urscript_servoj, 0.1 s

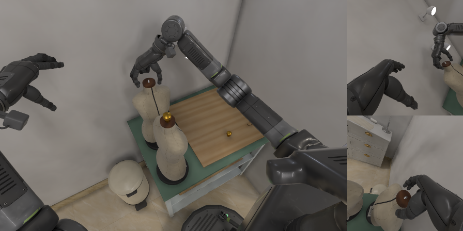R joints 92 18 -36 55 71 -97 -18, 619 -132 1155, -4 6 -100, 64 77 2, 68, tips 14 5 124, 24 88 125, 6 88 125, -10 41 63, -22 40 57. L joints 100 22 -30 51 87 -77 -28, 644 145 1316, 33 -47 -82, -47 67 -57, 96, tips 15 12 123, 21 -106 124, 4 -106 125, -13 -107 122, -28 -104 102. Torso joints 271. Base. Camera 164 170 1640, 44 -41 -80, -72 -70 -3
servoj([1.6103, 0.3058, -0.6263, 0.9675, 1.2407, -1.6882, -0.3089]) # right
rq_move(75) # right
set_thumb([0.014, 0.005, 0.124]) # right
set_index([0.024, 0.088, 0.125]) # right
set_middle([0.006, 0.088, 0.125]) # right
set_ring([-0.010, 0.041, 0.063]) # right
set_little([-0.022, 0.040, 0.057]) # right
servoj([1.7374, 0.3918, -0.5203, 0.8951, 1.5194, -1.3508, -0.4960]) # left
rq_move(0) # left
set_thumb([0.015, 0.012, 0.123]) # left
set_index([0.021, -0.106, 0.124]) # left
set_middle([0.004, -0.106, 0.125]) # left
set_ring([-0.013, -0.107, 0.122]) # left
set_little([-0.028, -0.104, 0.102]) # left
set_torso([0.271])
set_base([0.000, 0.000, 0.0000])

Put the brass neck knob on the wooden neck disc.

servoj([1.6225, 0.3023, -0.6259, 0.9528, 1.2410, -1.6924, -0.3140]) # right
set_thumb([0.015, 0.005, 0.124]) # right
set_index([0.023, 0.088, 0.125]) # right
set_ring([-0.010, 0.041, 0.065]) # right
set_little([-0.022, 0.040, 0.058]) # right
set_base([0.000, 0.000, 0.0004])
